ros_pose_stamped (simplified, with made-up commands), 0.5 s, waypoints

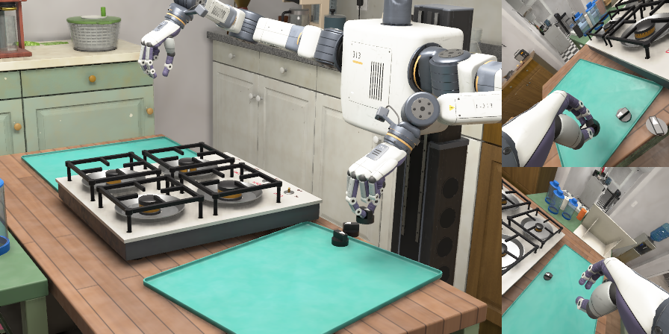R 529 -397 264, 0 0 -100, 100 0 0, 21, tips 15 28 124, 24 65 125, 6 65 125, -10 41 65, -21 39 60. L 438 371 104, 0 0 -100, -99 11 0, 8, tips 15 -33 124, 23 -57 125, 6 -56 125, -10 -41 57, -22 -41 52. Base. Camera 1369 1450 628, -50 -81 -30, -85 52 1
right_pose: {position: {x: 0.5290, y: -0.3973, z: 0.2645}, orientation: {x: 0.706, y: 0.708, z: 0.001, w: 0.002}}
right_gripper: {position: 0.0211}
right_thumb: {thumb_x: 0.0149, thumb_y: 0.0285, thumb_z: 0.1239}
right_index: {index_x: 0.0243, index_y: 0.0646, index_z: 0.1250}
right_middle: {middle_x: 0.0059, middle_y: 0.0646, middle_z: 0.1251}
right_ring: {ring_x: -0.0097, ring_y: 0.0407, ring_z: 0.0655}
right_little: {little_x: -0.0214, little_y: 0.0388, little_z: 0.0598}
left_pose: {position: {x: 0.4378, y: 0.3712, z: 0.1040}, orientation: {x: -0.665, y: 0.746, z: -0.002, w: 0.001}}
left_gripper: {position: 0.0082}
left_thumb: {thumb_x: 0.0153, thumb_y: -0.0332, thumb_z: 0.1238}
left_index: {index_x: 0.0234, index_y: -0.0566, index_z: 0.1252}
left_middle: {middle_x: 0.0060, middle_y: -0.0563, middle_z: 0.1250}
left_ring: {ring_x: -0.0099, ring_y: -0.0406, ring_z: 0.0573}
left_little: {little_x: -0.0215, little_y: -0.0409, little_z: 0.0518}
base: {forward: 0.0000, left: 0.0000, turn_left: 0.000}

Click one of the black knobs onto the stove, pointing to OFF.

right_pose: {position: {x: 0.5293, y: -0.3974, z: 0.2643}, orientation: {x: 0.706, y: 0.708, z: 0.001, w: 0.002}}
right_gripper: {position: 0.0212}
right_thumb: {thumb_x: 0.0153, thumb_y: 0.0282, thumb_z: 0.1239}
right_index: {index_x: 0.0242, index_y: 0.0646, index_z: 0.1250}
right_middle: {middle_x: 0.0058, middle_y: 0.0650, middle_z: 0.1252}
right_ring: {ring_x: -0.0097, ring_y: 0.0407, ring_z: 0.0649}
right_little: {little_x: -0.0212, little_y: 0.0388, little_z: 0.0599}
left_pose: {position: {x: 0.4383, y: 0.2580, z: 0.1332}, orientation: {x: -0.474, y: 0.881, z: -0.001, w: 0.003}}
left_gripper: {position: 0.0000}
left_thumb: {thumb_x: 0.0165, thumb_y: -0.0488, thumb_z: 0.1181}
left_index: {index_x: 0.0218, index_y: -0.0480, index_z: 0.1221}
left_middle: {middle_x: 0.0056, middle_y: -0.0488, middle_z: 0.1219}
left_ring: {ring_x: -0.0098, ring_y: -0.0432, ring_z: 0.0557}
left_little: {little_x: -0.0212, little_y: -0.0410, little_z: 0.0516}
base: {forward: 0.0000, left: -0.0001, turn_left: 0.000}
